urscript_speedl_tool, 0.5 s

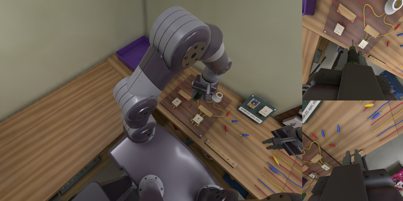R 523 577 93, 1 100 0, 31 0 -95, 14. L 235 543 323, -1 100 0, 91 1 -42, 31. Base. Camera 749, 0 88 48, 100 0 0

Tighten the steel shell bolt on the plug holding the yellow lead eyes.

speedl(in_tool([0.000, 0.001, 0.000, 0.00, 0.00, 0.00]), a=5) # right
rq_move(217) # right
speedl(in_tool([-0.025, 0.059, -0.001, -0.01, 0.00, -1.41]), a=5) # left
rq_move(199) # left
set_base([0.000, 0.000, 0.000])
